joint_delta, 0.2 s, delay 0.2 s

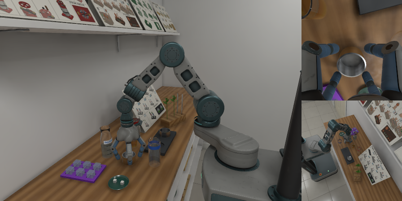R joints 43 -58 29 115 0 36 -104, 523 -17 34, 0 0 -100, -50 87 0, 82, tips 0 -50 157, 51 0 157, 0 50 157, -51 0 157. Torso joints 581. Base. Camera 148 696 564, 32 -90 -31, -94 -33 -2

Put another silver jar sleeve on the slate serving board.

R500500499500500500500475t500513500i487500500m500487500r512500500
